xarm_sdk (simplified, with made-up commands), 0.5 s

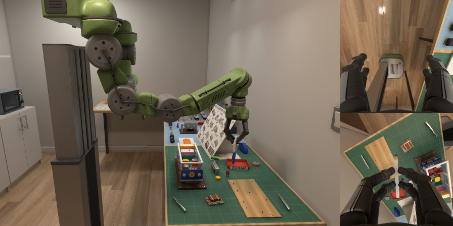R 580 -91 1074, 1 0 -100, -92 40 -1, 3, tips 18 -9 146, 18 10 147, -18 11 146, -18 -8 147. L 68 549 1005, 0 -1 -100, 100 1 0, 126, tips 18 74 147, 18 -74 147, -18 -74 147, -18 74 147. Base. Camera 273 -978 1407, 3 97 -24, 100 -3 0
right.set_servo_cartesian([579.7, -91.2, 1074.4, -179.5, 0.1, -113.6])
right.set_gripper_position(23)
right.move_thumb(18.4, -9.3, 146.2)
right.move_index(18.4, 10.2, 146.8)
right.move_middle(-18.4, 11.2, 146.1)
right.move_ring(-18.4, -8.3, 146.7)
left.set_servo_cartesian([68.1, 548.9, 1005.3, 180.0, 0.3, 90.8])
left.set_gripper_position(850)
left.move_thumb(18.4, 74.0, 146.6)
left.move_index(18.4, -74.1, 146.5)
left.move_middle(-18.4, -74.1, 146.5)
left.move_ring(-18.4, 74.1, 146.5)
base.move(0.0, 0.0, 0.0)

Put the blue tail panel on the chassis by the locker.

right.set_servo_cartesian([519.3, 37.2, 1073.4, -179.9, 0.2, -134.4])
right.set_gripper_position(0)
right.move_thumb(18.3, -0.4, 142.0)
right.move_index(18.4, -4.6, 140.7)
right.move_middle(-18.4, -1.6, 140.6)
right.move_ring(-18.4, 6.1, 140.1)
left.set_servo_cartesian([68.1, 549.1, 1005.1, 179.9, 0.3, 90.8])
